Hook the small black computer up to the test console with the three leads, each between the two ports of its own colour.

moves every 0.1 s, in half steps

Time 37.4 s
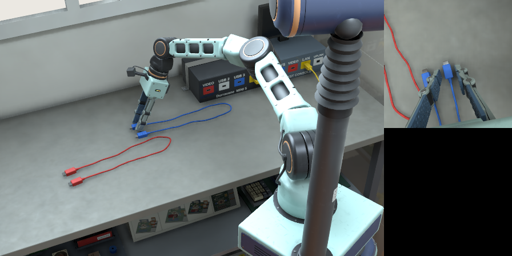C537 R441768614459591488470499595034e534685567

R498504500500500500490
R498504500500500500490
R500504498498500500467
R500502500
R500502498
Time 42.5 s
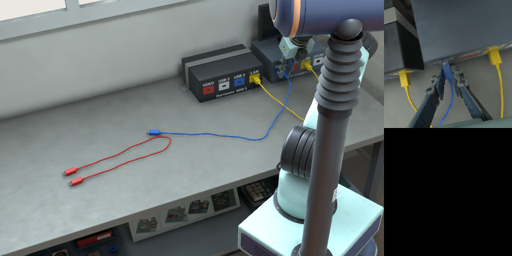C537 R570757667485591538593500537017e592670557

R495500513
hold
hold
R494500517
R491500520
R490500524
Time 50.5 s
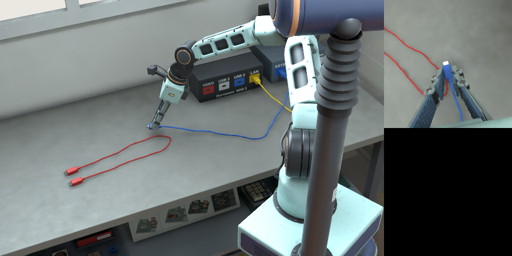C537 R457759604458590505512500599017e558661563

R547440520500526500500
R574470533500534500500
R591490539500536500500
R597498541500534500500
R595500540498534500500
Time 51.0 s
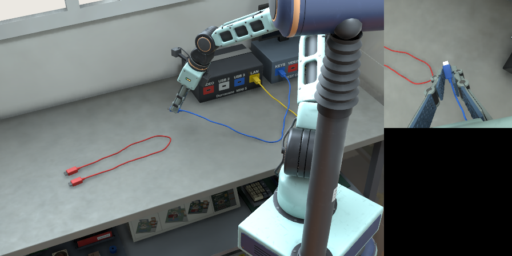C537 R477750612461590517540500592017e569648555

R597500543499534498500
R595500540500534498500
R599500541500534498500
R597500541500534500500
R597502543500534500500
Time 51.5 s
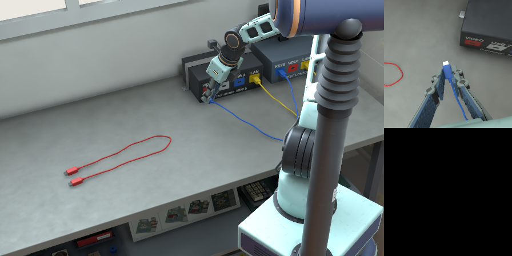C537 R503750623468591528567501574017e578642549

R597500543500534498500
R597500541500536498500
R595502542500536498500e519496490
R589506547500534498500e527512499
R564518557500528500500e522536518
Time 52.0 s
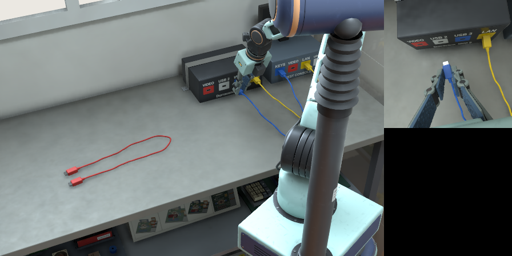C537 R530751635480591537588500548017e584642546

R535528564500524500500e513554532
R511528556502516499500e502554533
R495522538502508499500e500542525
R491510518
R497504505
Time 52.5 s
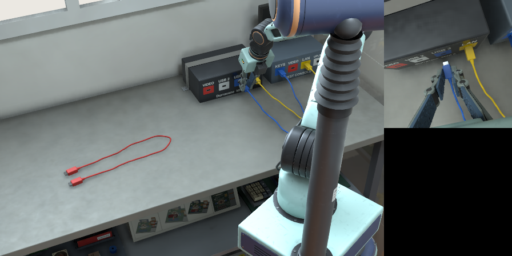C537 R534757647485591539593500537017e586654553

hold
hold
R495498511
R490498522
R488500524
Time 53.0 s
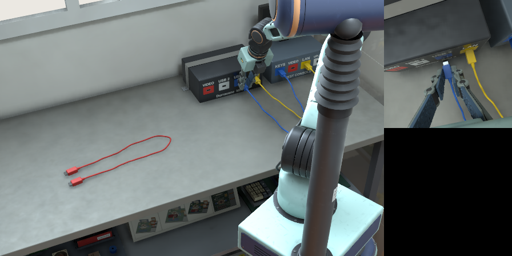C537 R533756649485591539593500537017e585656554

R489500518
R494500515
R494500515
R495500513
hold
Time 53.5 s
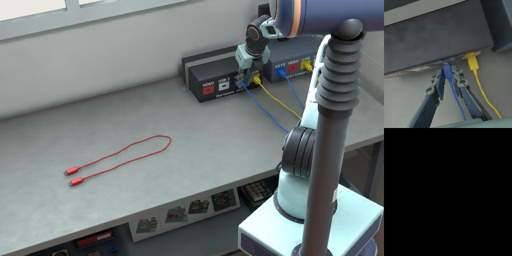C537 R531756652485591538593500537017e583658556

hold
R494500515
R493500519
R490500522
R489500526
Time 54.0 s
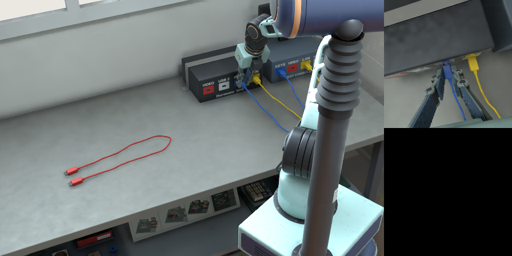C537 R531756653485592537593500537017e582659557

hold
hold
R495500511
R499500506
R500500502
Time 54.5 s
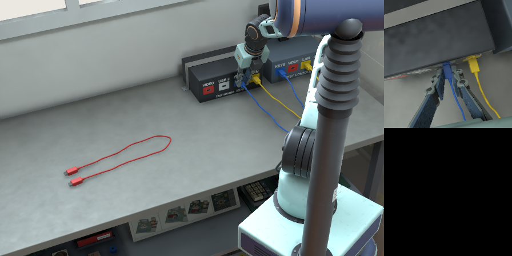C537 R531757653485591538593500537017e582659557

R500500498
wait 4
R500498498
R501498496
hold
hold
